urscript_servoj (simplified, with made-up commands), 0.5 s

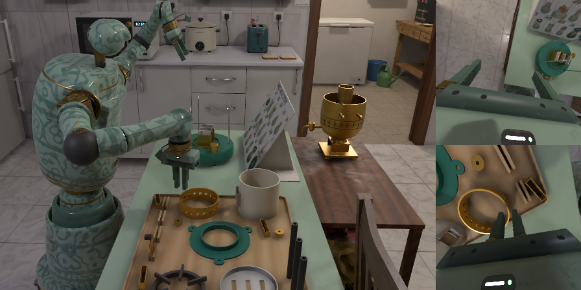R joints 114 73 -96 118 -123 110 -60, 463 -351 80, 0 0 -100, -94 35 0, 16. L joints 163 74 -95 121 162 -135 100, 415 342 346, 42 0 -91, -1 -100 0, 110. Torso joints 179. Base. Camera 593 -1443 705, -1 91 -41, 100 2 1
right: servoj([1.9935, 1.2808, -1.6817, 2.0619, -2.1451, 1.9119, -1.0534])
right: rq_move(217)
left: servoj([2.8401, 1.2901, -1.6607, 2.1140, 2.8187, -2.3625, 1.7448])
left: rq_move(0)
set_torso([0.179])
set_base([0.000, 0.000, 0.0000])

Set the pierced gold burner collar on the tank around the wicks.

right: servoj([1.9392, 1.2784, -1.6914, 2.0599, -2.1562, 1.8462, -1.0216])
set_base([0.000, 0.000, -0.0001])
